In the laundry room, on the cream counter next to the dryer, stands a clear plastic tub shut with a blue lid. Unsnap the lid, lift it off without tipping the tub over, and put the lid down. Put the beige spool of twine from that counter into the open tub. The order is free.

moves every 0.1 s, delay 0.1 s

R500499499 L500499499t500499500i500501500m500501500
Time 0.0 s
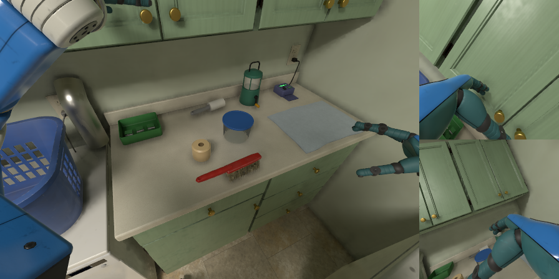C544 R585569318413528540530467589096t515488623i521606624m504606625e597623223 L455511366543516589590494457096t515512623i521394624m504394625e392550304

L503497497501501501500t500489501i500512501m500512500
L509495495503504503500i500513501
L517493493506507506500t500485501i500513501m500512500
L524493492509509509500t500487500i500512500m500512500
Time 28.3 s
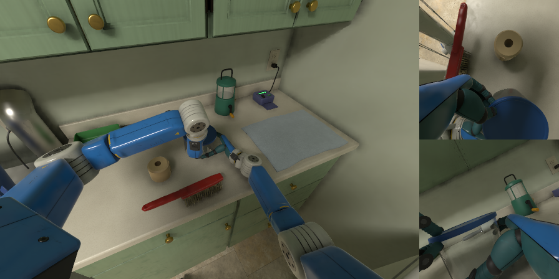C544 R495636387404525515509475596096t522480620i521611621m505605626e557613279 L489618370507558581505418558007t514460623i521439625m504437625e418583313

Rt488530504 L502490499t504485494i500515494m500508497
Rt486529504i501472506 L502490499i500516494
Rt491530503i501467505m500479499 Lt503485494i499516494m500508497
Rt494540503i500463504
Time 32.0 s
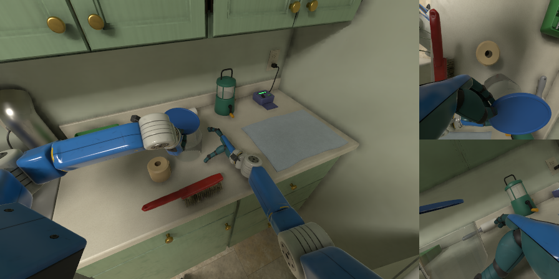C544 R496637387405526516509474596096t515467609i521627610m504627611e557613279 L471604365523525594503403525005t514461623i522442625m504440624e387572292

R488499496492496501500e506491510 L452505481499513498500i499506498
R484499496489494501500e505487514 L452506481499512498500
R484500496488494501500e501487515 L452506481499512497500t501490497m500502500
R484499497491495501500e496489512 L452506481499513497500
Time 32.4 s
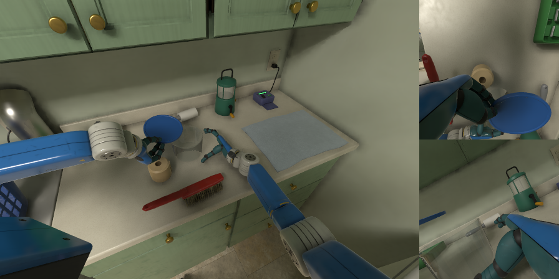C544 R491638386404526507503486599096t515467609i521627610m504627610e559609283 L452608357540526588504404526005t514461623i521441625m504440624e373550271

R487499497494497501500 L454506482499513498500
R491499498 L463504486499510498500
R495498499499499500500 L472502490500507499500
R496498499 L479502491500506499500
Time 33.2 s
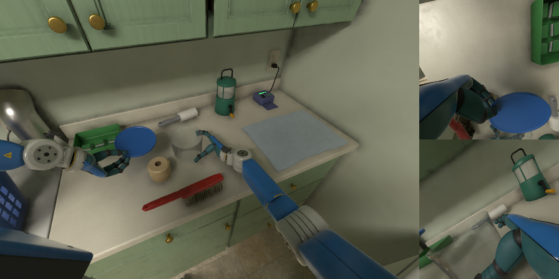C544 R484638385403526501499494600096t515467609i521627610m504627610e555607285 L426612347560525576506404527005t514461624i521441625m504440625e376521259

R494497498 L474503489499507499500
R493498499 L471510488499508499500
R493498499e496495504 L466518487499509499500i500508497
R495498499e498496504 L471529488498507501500
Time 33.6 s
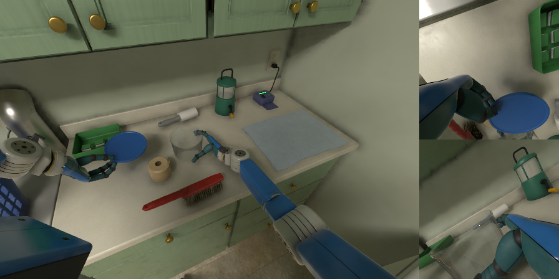C544 R480638385403525500499493600096t515467609i521627610m504627610e554606286 L412617342569525568507404528005t515461624i521442625m504441624e375522257

L480536491497504503500
L489535494495502505500
L494529496494501506500
L499520498493501507500
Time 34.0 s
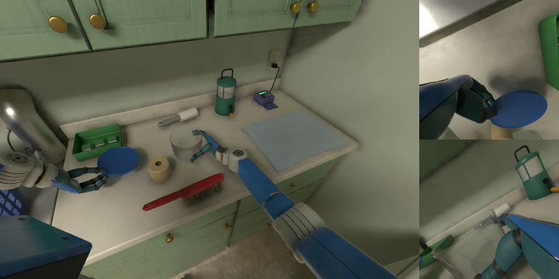C544 R480638385403526501499493600096t515467609i521627610m504627610e554606286 L407630340570531564513406532005t515461624i521443625m504441624e373530261

L501515499492502509500
L502511500491502510500
L501509500492501510500
L501505500494501506500
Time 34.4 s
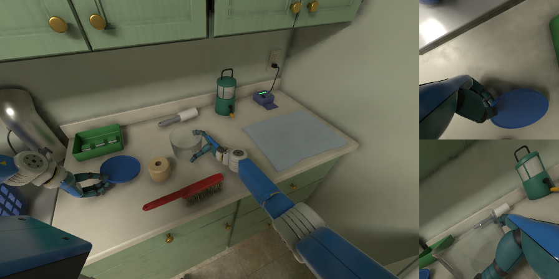C544 R480638385403526501499493600096t515467609i521627610m504627610e554606286 L407637340567546558524413542005t515461624i521442625m504441624e373534264

hold
Lt503490496
hold
hold
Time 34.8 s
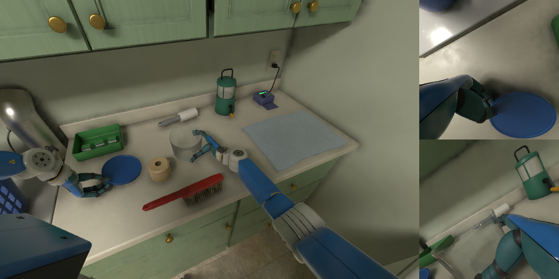C544 R480638385403526501499493600096t515467609i521627610m504627610e554606286 L406638340566551555527415545005t515460624i522441625m504441624e373535264

hold
Rt500501502i500496504m500496504 L502499499497500506500t503492498i499507498
Rt500508508i500489509m500489509 L502499499494501512500t501497499i500503499m500501500
Rt500511508i500488509m500489509 L502499500492502515500t500501500i500499500m500499500
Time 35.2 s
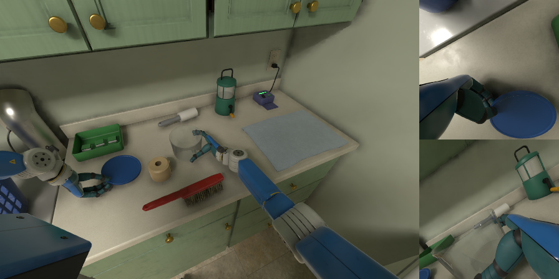C544 R480638385403526501499493600096t515469611i521623613m504624614e554606286 L407639339562558553534419549005t515460624i521440626m504442624e373535265

Rt500511507i500486509m500488509 L502500500492501515500t500503500i500498499m500496500
Ri500487508m500488508 L502500500492501516500t500504500i500497499
Rt500497499i500498501m500494503 L502500499492501515500m500498500
Rt500496497i499497501m500501498 L498499495493501514500t500502500
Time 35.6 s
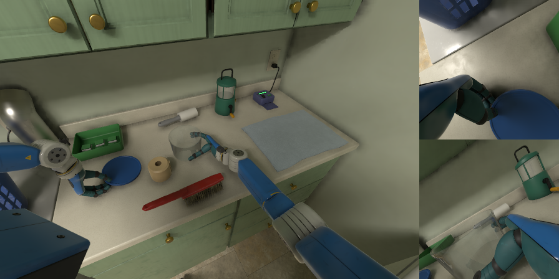C544 R480638385403526501499493600096t515475616i522613621m504610624e554606286 L406640339549575544550434556012t515464623i522437625m504438624e373538269

Rt500502500i499497500m500502496 L496497491495500512500t500502500
Rt500509504i500488505m500496501 L495492488496500510500t500504501i500501501m500499501
Rt500512505i500489504 L496484489497500507500
L497471492498500504500t500503501
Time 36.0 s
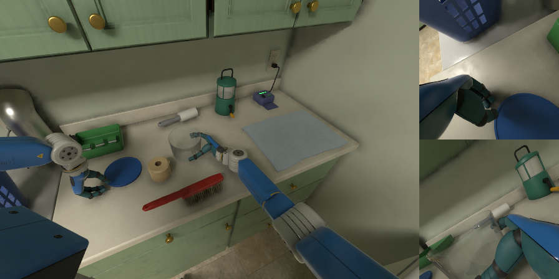C544 R480638385403526501499493600096t515476617i521610622m504609622e554606286 L404639336539583539558445560015t515467624i522437625m504438625e374537269

Rt500510504i499489504m500496502 L498460494499500502500t500502500i499500500
Rt500508503 L499455496
Ri499488504 L500455497m500499500
L501465497
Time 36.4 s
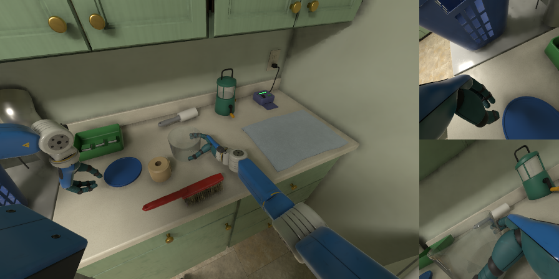C544 R480638385403526501499493600096t516479619i521611622m504608624e554606286 L403624334536585538560447561017t515469624i521437626m504437625e374528263

L500476498
L500488498
L501495499
L501498499
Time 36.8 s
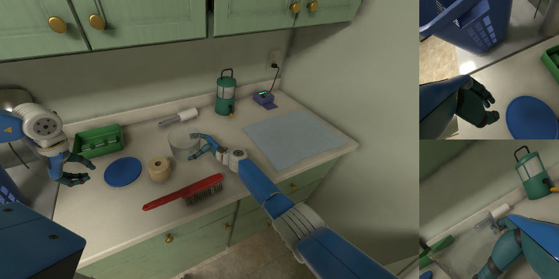C544 R480638385403526501499493600096t516479619i521610622m504607624e554606286 L403615334537585538560447561018t514469624i521437626m504436625e374525261

hold
hold
R507498499t499506502i500488504 L507497501501507503500t501512500i500488500m500488500
R514498500e510498503 L514495504501514506500t501524500i500476500m500478500
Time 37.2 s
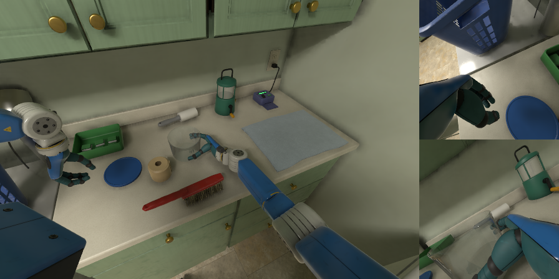C544 R481638385403526501499493600096t516479619i521610622m504607624e555606286 L403615334537585537562448559021t515471624i521435626m504435625e375526261

R518498501e513498503 L519494506501519507500t500534501i500466500m500470501
R518497501e511498502 L521494507501520508500t500528500i500471499m500474501
R518497501 L522494507502521509500t500520499m500480500
R518498501 L521494507502521509500i500493499m500489499
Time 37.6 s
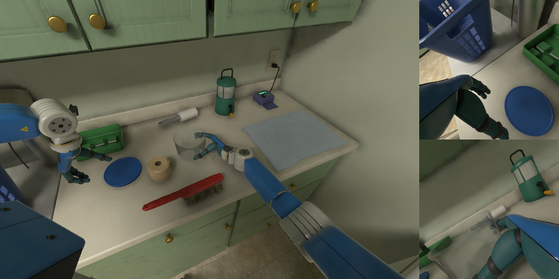C544 R488638386403526501499493600096t515479619i521610622m504607625e560605286 L412613337536589527583456535093t515507624i521398625m504400626e374530267

R517498500 L520494507502521508500
R517498500 L520495507502522508500e503509516
R517498501 L521495507502522508500
R517498501t499506501i499487504m501496500 L522495507502521509500
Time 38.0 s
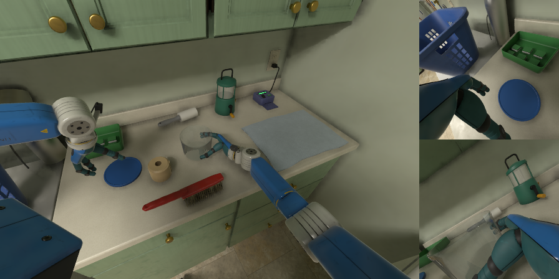C544 R494638387403526501499493600096t515479619i521610622m504607625e563605287 L419612340533592520593465510096t515510624i521397625m504397625e375534273

R516498501 L522495506502521509500
R515499500 L522495507502521508500
R510499499 L521496506502521508500
L521497506502521509500
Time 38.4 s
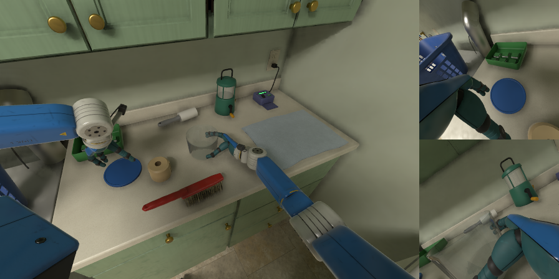C544 R499638388403526501499493600096t515479618i521609622m505606624e565605287 L428611343525596512595478478096t515510624i521397625m504397625e377538280

R501498499 L522497507502521509500
L522497507501522508500
L522497507501521508500
L522497506502521508500
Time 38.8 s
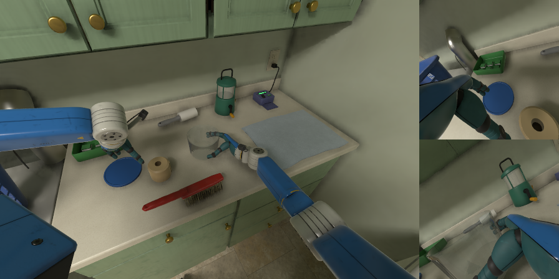C544 R499638388403526501499493600096t515479618i521609623m505606624e565605287 L435611346518598508587488453096t515510624i521397625m504397625e380543286

L522498506502521508500
L522498505502522509500
L522498506502521509500e508505514
L522498506502521508500e509504513
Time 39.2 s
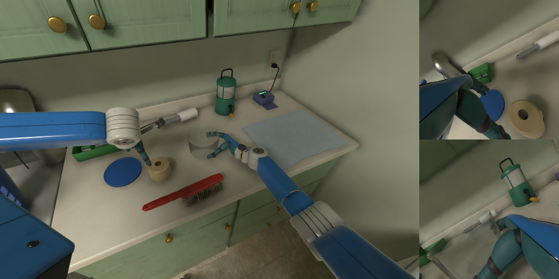C544 R499638388403526501499493600096t515479618i521609623m505606624e565605287 L443610349508600506570499429096t515510624i521397625m504397625e383546292

L522499506502521508500e508504512
Rt500505502m500497501 L521499505502521508500
L519499505502518507500
L515499503501514506500
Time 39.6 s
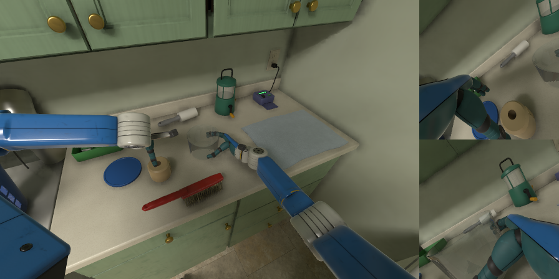C544 R499638388403526501499493600096t515478618i521609623m504606625e565605287 L451610352499600507547507412096t515510624i521397625m504397625e386547297

L508499501501508503500
L503499500
hold
hold
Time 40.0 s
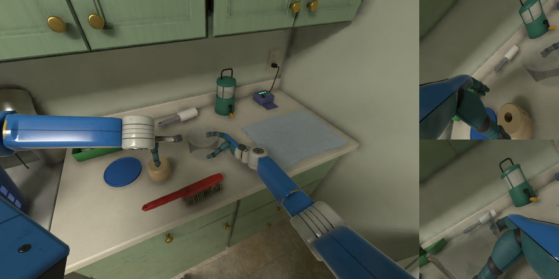C544 R499638388403526501499493600096t515478618i521609623m504606625e565605287 L453611353496600508540509409096t515510624i521397625m504397625e387548298

hold
Rt503504502i499492503 L502506499
Rt499502501i500497501m500499500 L503515499
Rt500499499i500501499m500501500 L503522499
R502498498t503497498i500502498m500504499 L502525500499499500500
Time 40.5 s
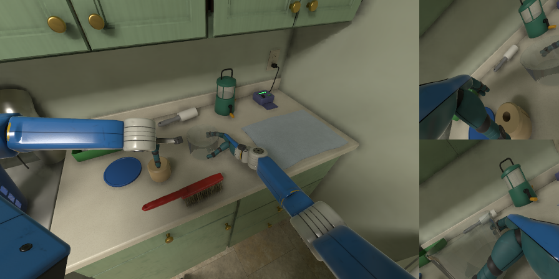C544 R499638388403526501499493600096t516477618i521610622m504606625e564605287 L453615353497600508541509409096t515510624i521397625m504397625e388551299

R508496498t504495496i500504497m500505498 L502524499
R515494498t500489491i500514489m500518487 L501522499
R520490499t496491491i500514490m500516489 L502519499
R521485498500501499500t496496497i500510493m500512492 L501518498
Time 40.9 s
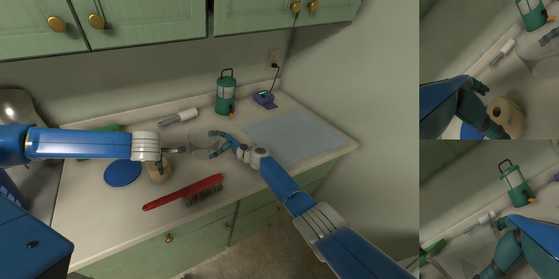C544 R503637388403526501499493600096t517471613i521618616m504617618e569605286 L453625353497600507541508409096t515510624i521397625m504397625e389556300

R521474499499504496500t500499500i500503498 L501515498
R522464498498506494500t500503503e550488494 L501513498
R523457495497507492500 L501507499
R523457491497508492500m500499500
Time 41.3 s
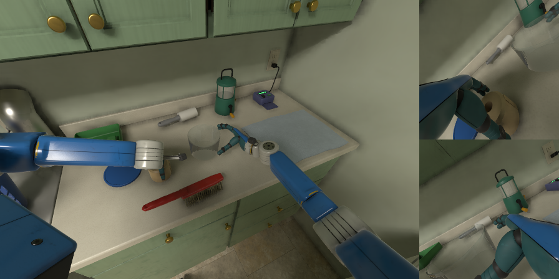C544 R512624388406534507506496600096t515469612i521624612m504625613e588600284 L453632353497600507541508409096t515510624i521397625m504397625e390559300

R518467490498506495500
R513478490498504497500
R509486491498503498500
R509486492498503497500e519461506
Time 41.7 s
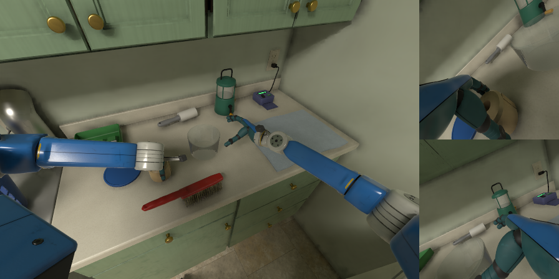C544 R518616385409539512512497599096t515469612i521624612m504624613e603582286 L453632353497600507541508409096t515510624i521397625m504397625e389559300

R508487491e515469502
R507486490499502498500e511491495
R510483487498503497500e512511484
R518477482498506495500
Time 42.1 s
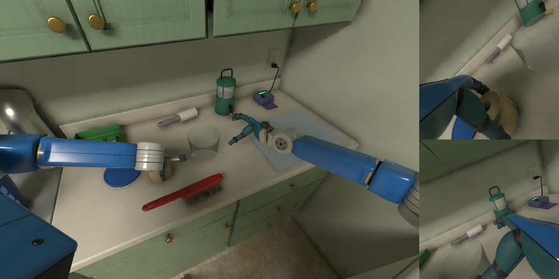C544 R522611382411543515516499599096t515469612i521624612m504624613e609578283 L453632353497600507541508409096t515510624i521397625m504397625e390560300

R522475481498506494500
R518480484499505495500
R510487490
L500499499
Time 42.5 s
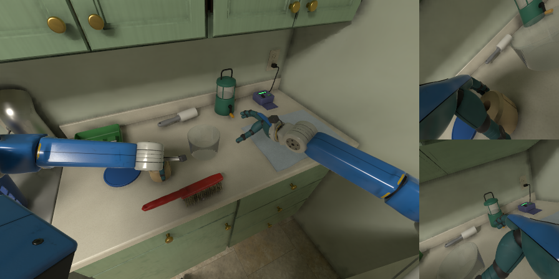C544 R529603377415549520523500597096t515469612i521624612m504624613e615580277 L453632353497600507541508409096t515510624i521397625m504397625e389559301

R500498499499500500500
hold
hold
hold
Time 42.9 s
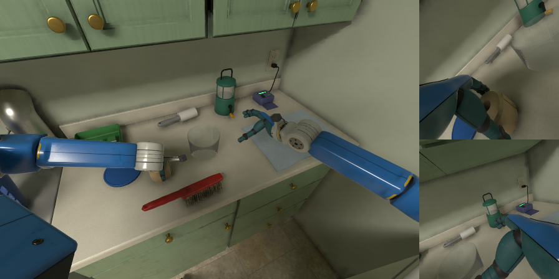C544 R529603376416550520523500597096t515469612i521624612m504624613e615580276 L453632353497600507541508409096t515510624i521397625m504397625e390559300

hold
hold
R499499499
hold
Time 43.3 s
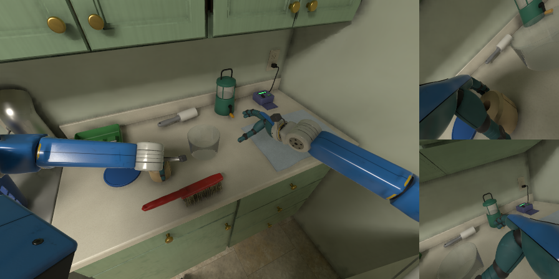C544 R529603376416550520523500597096t515469612i521624612m504624613e615580276 L453632353497600507541508409096t515510624i521397625m504397625e390559300

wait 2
Lt500493501i500505500m500505500
hold
Li500505500
Lt500496500i500504500m500505500
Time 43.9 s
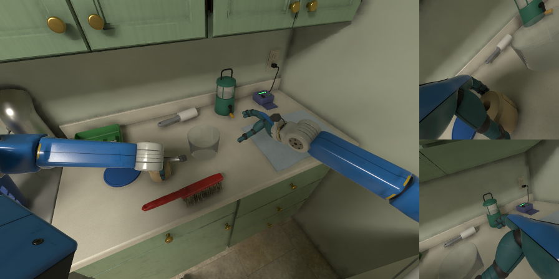C544 R529603376416550520523500597096t515469612i521624612m504624613e615580277 L453632353497600507541508409087t515504625i521402625m504401625e390559300

Li500505500m500505500
Lt500497500i500505500m500505500
Lt500497500i500504500m500505500
Lt500497500i500505500m500505500
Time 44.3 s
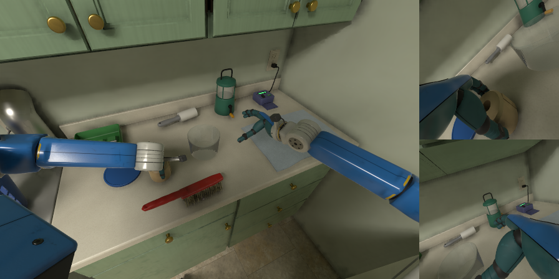C544 R529603376416550520523500597096t515469612i521624612m504624613e615580276 L453632353497600507541508409079t516500625i521407625m504406625e390559300

Lt500497500i500505500m500505500
Lt500497500i501500500m500505500
Lt500502500i500499500m500505500
Lm500505500
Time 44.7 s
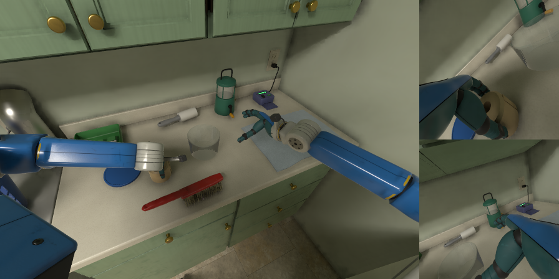C544 R529603376416550520523500597096t515469612i521624612m504624613e615580276 L453632353497600507541508409073t516499625i521409625m504412625e390559300

Lt500497500i500503500m500501500
Lt500486500i500508500m500502499
Lt500478500i500513500m500503499
Lt500479500i500513500m500506499
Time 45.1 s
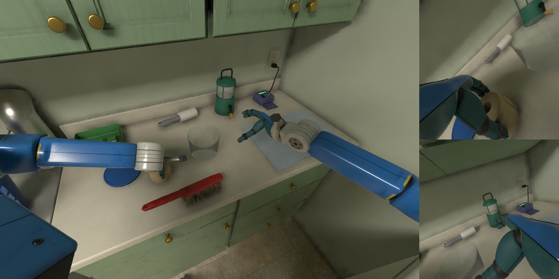C544 R529603376416550520523500597096t515469612i521624612m504624613e615580276 L453632353497600507541508409071t515497625i521411625m504413625e390559300

Lt501479499i499514500m500508499
hold
hold
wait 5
L500495499
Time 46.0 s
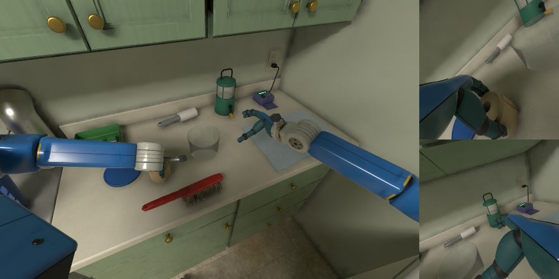C544 R529603376416550520523500597096t515469612i521624612m504624613e615580276 L453632353497600507541508409070t515496625i521411625m504413625e390559300

L500487499
L501478500501501501500
L502471501501504501500
L505464502500507500500
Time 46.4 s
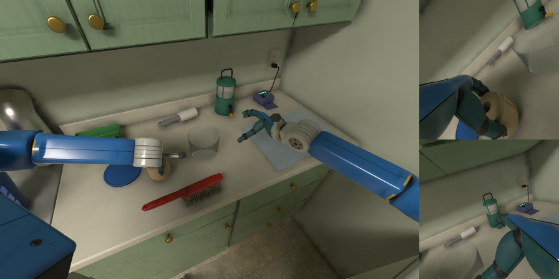C544 R529603376416550520523500597096t515469612i521624612m504624613e615580276 L454623353496600508538509408070t515496625i521411625m504413625e389556300

L507454504500510500500
L510449507500512500500
L516449511500514500500
L524458517500514500500
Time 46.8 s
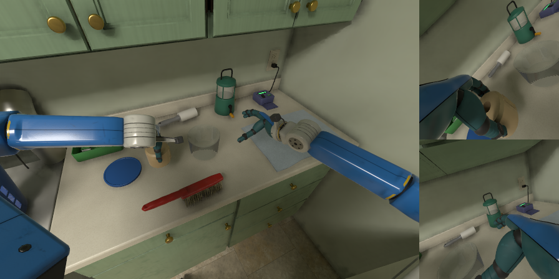C544 R529603376416550520523500597096t515469612i521624612m504624613e615580277 L459604357498600508522509403070t515496625i521411625m504413625e387546298

L532472525500515500500
L539486531500515500500
L541496533500513500500
L543501533500512499500e532509528
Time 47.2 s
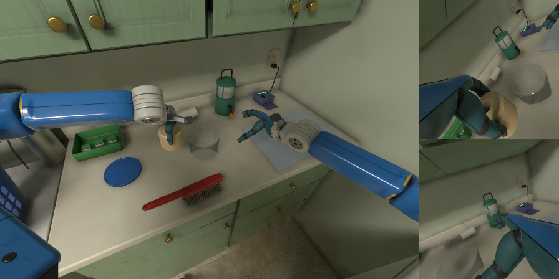C544 R529603376416550520523500597096t515469612i521624612m504624613e615580276 L472600368499600508504508400070t515496625i521411625m504413625e396546307

L542503532501512499500e533508525
L541503531501512500500
L537503528501511500500
L531501524501509500500
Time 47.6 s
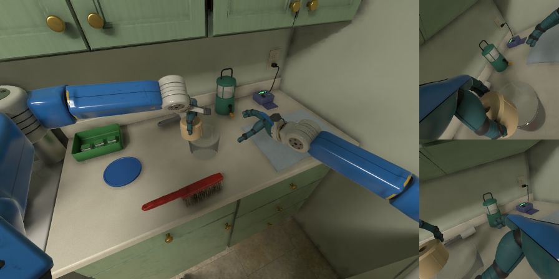C544 R529602376416550520523500597096t515469612i521624612m504624613e615580276 L488601382500600508488508401070t515496625i521411625m504413625e409549316

L521502516501507499500
L511500508
L504499502
L501498499500500500500
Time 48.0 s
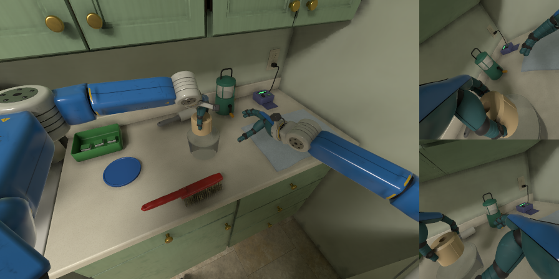C544 R529602376416550520523500597096t515469612i521624612m504624613e615580276 L494602387501600508482509402070t515496625i521411625m504413625e414550319

hold
hold
L501506496501501500500
L502514494501502500500
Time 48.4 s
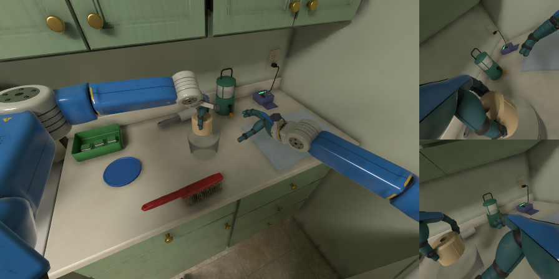C544 R529602376416550520523500597096t515469612i521624612m504624613e615580276 L494604386501600509481509402070t515496625i521411625m504413625e414550319

L502522494
L501527496
L500531498
L500532499
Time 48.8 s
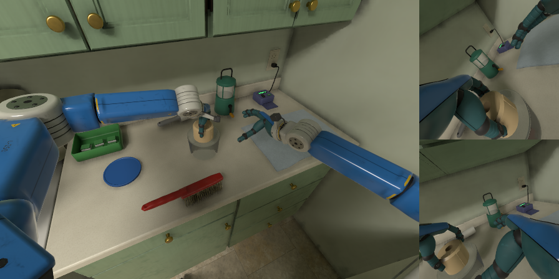C544 R529602376416550520523500597096t515469612i521624612m504624613e615580276 L495614385501600509480509402070t515496625i521411625m504413625e414556319

L500531499
L499530498
L499523498
L500516498
